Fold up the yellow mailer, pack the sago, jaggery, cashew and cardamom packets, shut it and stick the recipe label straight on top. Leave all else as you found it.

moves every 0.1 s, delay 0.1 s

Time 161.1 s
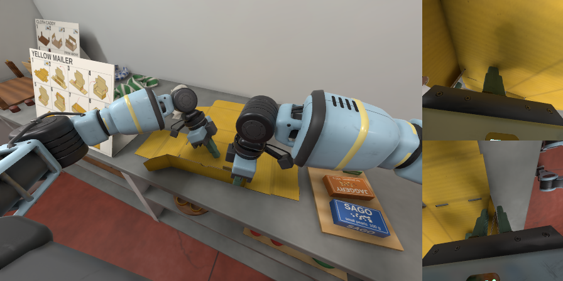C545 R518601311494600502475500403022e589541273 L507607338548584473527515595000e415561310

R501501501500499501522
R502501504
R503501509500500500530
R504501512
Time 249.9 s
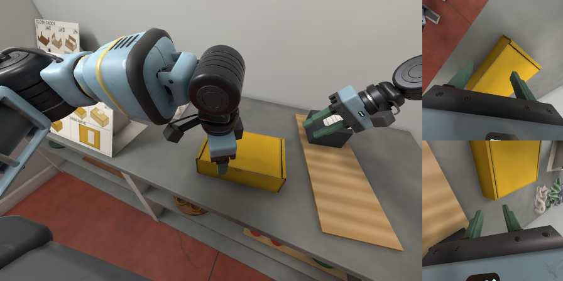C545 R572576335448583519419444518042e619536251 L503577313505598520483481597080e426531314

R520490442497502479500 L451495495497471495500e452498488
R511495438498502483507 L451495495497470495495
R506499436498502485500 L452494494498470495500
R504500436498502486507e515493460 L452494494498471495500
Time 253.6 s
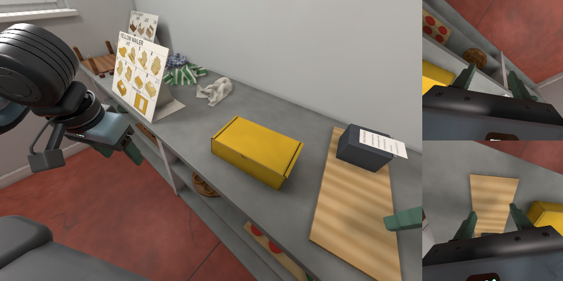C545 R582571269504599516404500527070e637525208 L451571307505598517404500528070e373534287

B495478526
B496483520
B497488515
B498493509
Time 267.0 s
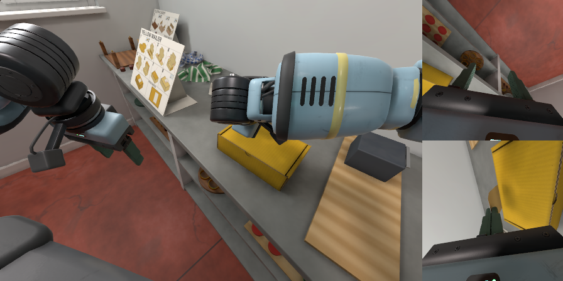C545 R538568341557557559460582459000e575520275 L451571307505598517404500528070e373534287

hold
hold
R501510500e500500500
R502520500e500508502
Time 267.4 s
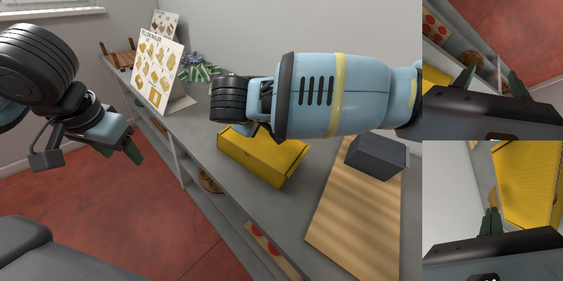C545 R538568341557558559460582458000e575520275 L451571307505598517404500528070e373534287

R500524499e499511503
R498523497
R495521494
R494522492
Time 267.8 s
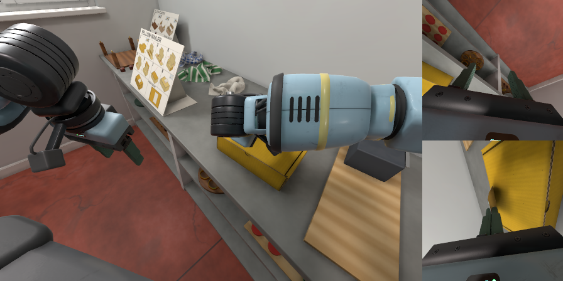C545 R538577341557558559460582459000e574524276 L451571307505598517404500528070e373534287

R494522493
R495520495500500500516
R498510499
R501499502
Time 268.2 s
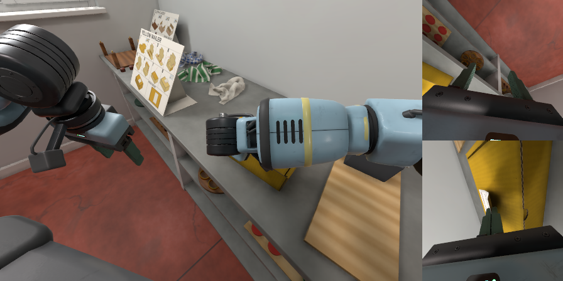C545 R536586338557558559460582458002e573530277 L451571307505598517404500528070e373534287

R502496501
R500498500
R496500496
R492500491
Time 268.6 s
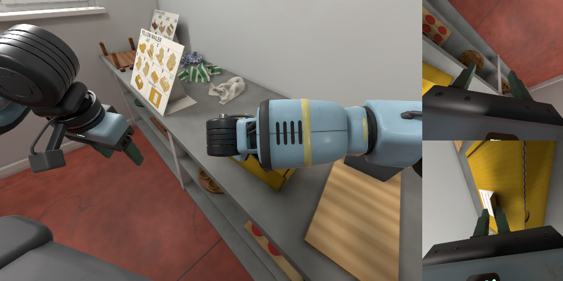C545 R536586338557558559460582458016e573530277 L451571307505598517404500528070e373534287

R489500489
R488500488
R488500489
R490500490e493497501
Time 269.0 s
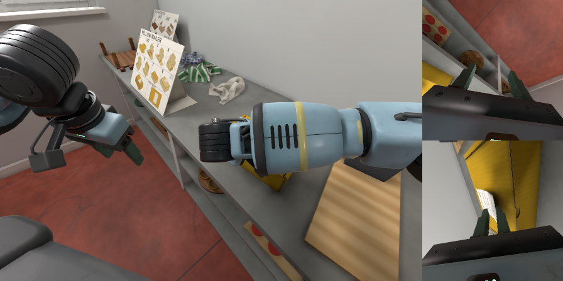C545 R532586334557558559460582458016e571530278 L451571307505598517404500528070e373534287

R495500494
R498500498
hold
hold
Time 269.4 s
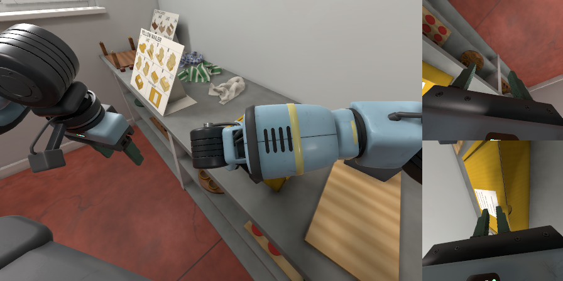C545 R529586331557558559460582459016e569529278 L451571307505598517404500528070e373534287

R505494505492500508507
R509489509483500517519
R513494512476500524500
R512504512471500528513
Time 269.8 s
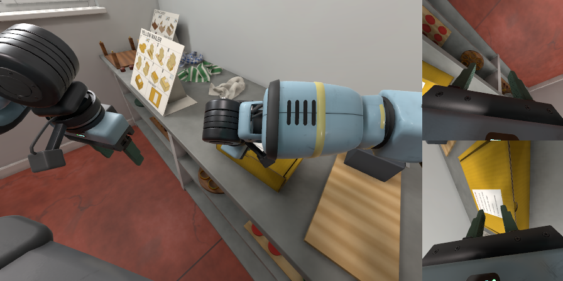C545 R531583333550570551451571449034e575528277 L451571307505598517404500528070e373534287

R511508511470500530500
R509508510471500529500
R505511506482500518500
R502514502e499508501
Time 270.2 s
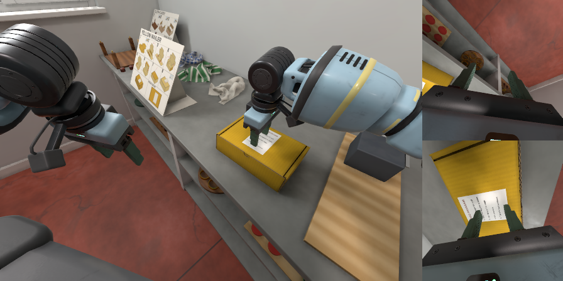C545 R536586338509599509431513429047e583536275 L451571307505598517404500528070e373534287

R500517500500500501500e503506499
R500516500500500501500
R500512500495500505500
R500509500490500509500
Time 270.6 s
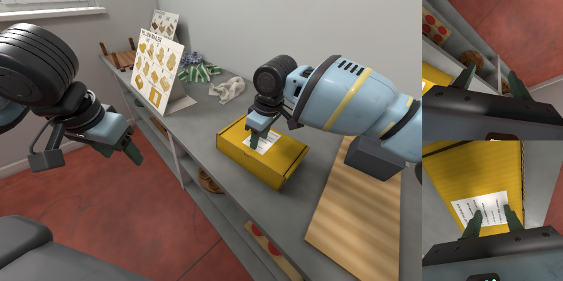C545 R536590339506600507431509428047e583538276 L451571307505598517404500528070e373534287

R500502500493500506500
R501496501497500502500
R507495507
R512497512
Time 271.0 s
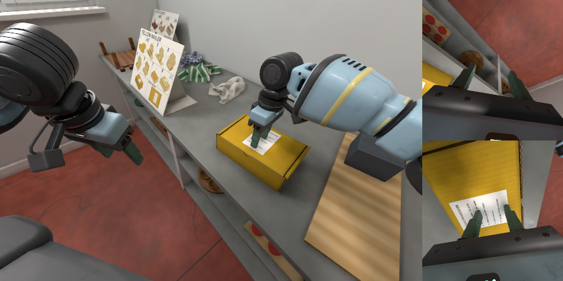C545 R537590339498600497431496428047e581540276 L451571307505598517404500528070e373534287

R509506509
R503514503501500499500
R500511500506500495500
R500510500509500491500
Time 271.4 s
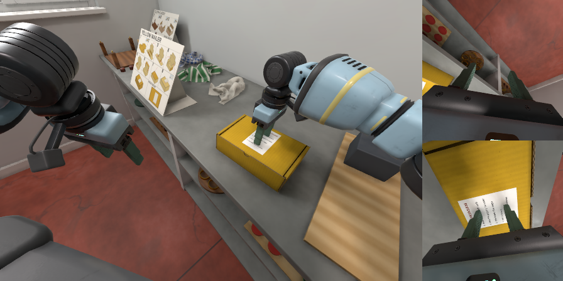C545 R540591342499600499430499428047e580540277 L451571308505598517404500528070e373534288

R500502500506500493500e505494498
R501496501
R507495507
R512498512501500500500
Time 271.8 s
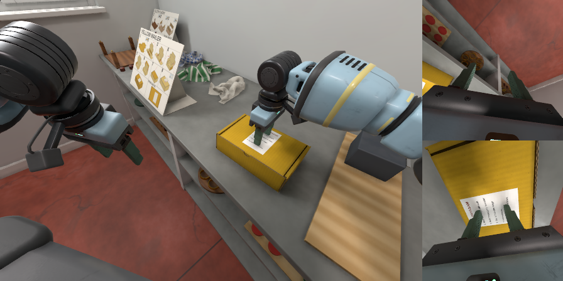C545 R540589342507600507431510428047e582538276 L451571307505598517404500528070e373534287

R509507509
R502513503499500501500
R500512501495500505500
R500512501491500509500
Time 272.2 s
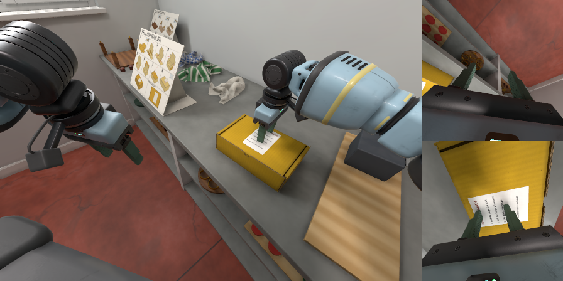C545 R543590345505600506431508428047e581538277 L451571307505598517404500528070e373534288

R500510501493500506500
hold
R500511500499500501500
hold
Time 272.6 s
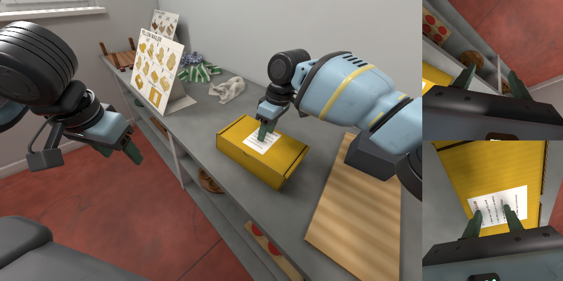C545 R543590346499600499430498428047e578540277 L451571307505598517404500528070e373534288

hold
R501485498501500499500
R505461494503501497503e512475494
R515455482504506497500
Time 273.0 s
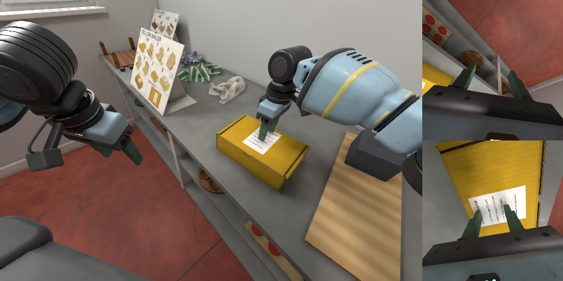C545 R544586344500600500430501428047e579539276 L451571307505598517404500528070e373534287

R525469467503512498504
R533481459503515499500
R538484454503517499503e556492467
R539487451502518499500e551491463
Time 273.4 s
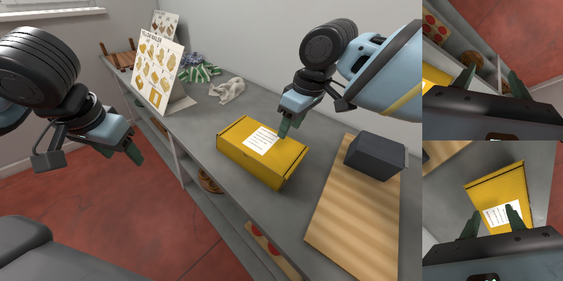C545 R555574331504600506419507442057e596532269 L451572308505598517404500528070e373534287

R539487449502518499504
R539486450503517499500
R540487451502517499500
R529491464501513499500
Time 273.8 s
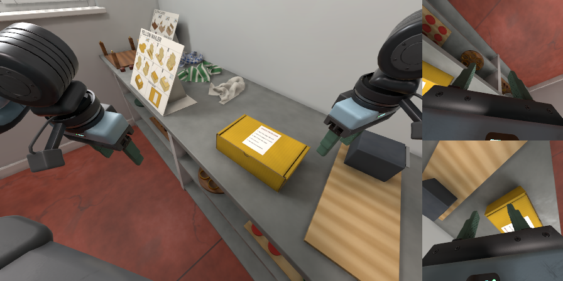C545 R572567310508599510407511465060e617528251 L451571307505598517404500528070e373534287

R512496484
hold
hold
hold
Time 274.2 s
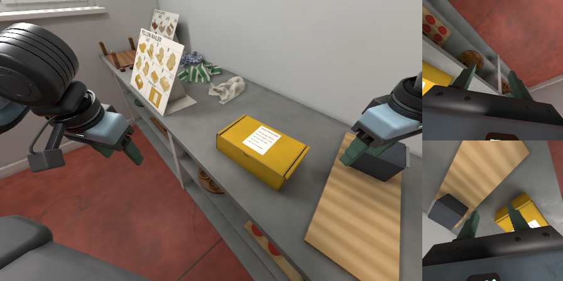C545 R577565303510599510404512473060e624528243 L451571307505598517404500528070e373534287

hold
hold
hold
hold
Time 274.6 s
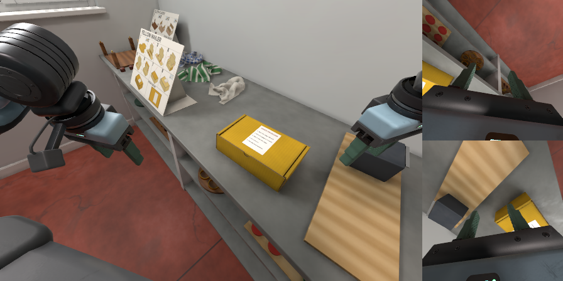C545 R577565303510599510404512473060e624528243 L451571307505598517404500528070e373534287

hold
hold
hold
hold
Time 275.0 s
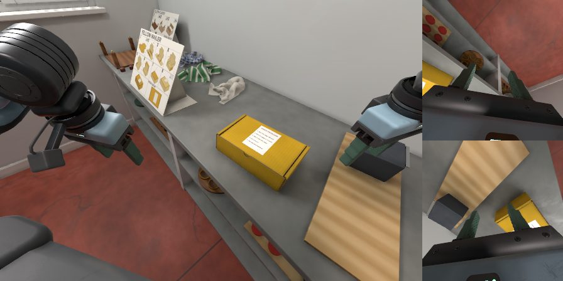C545 R577565303510599510404512473060e624528243 L451571307505598517404500528070e373534287

hold
hold
hold
hold
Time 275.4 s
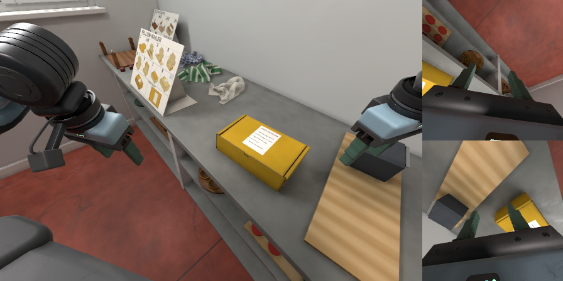C545 R577565303510599510404512473060e624528243 L451571307505598517404500528070e373534287

done
